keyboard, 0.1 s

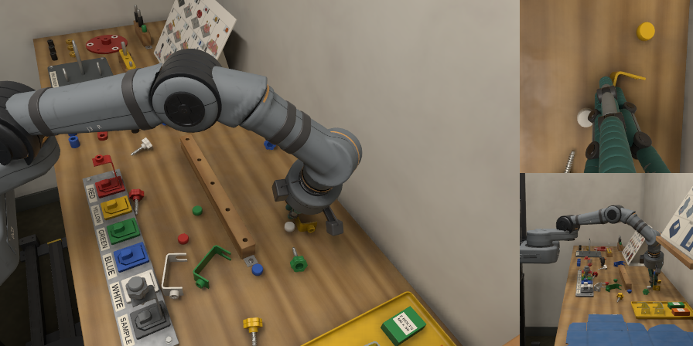R 102 650 567, -9 91 41, 31 -37 88, 8. Base. Camera 672, 3 69 73, 100 -4 0

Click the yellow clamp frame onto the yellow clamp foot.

> r5 x8
